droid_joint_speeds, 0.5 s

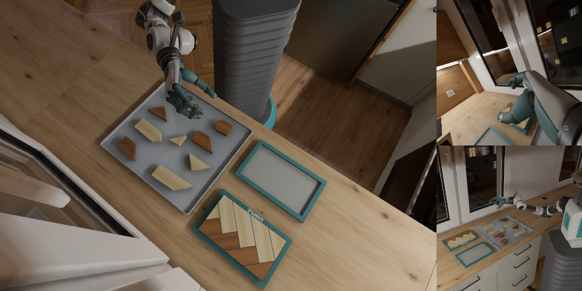R joints 10 48 117 31 -32 83, 589 -334 342, 68 65 -35, 73 -59 34, 68, tips 15 5 124, 24 88 126, 6 89 125, -10 40 66, -22 39 60. Torso joints 442. Base. Camera 932 -379 851, -40 9 -91, 24 97 -1

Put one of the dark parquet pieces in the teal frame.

[0.07, -0.08, -0.05, 0.07, -0.06, -0.14, 0.28, 0.000, 0.000, 0.000, 0.000, 0.000, 0.000, 0.000, 0.000, 0.000, 0.000, 0.000, 0.000, 0.000, 0.000, 0.000, 0.000, -0.030, -0.107, 0.222]
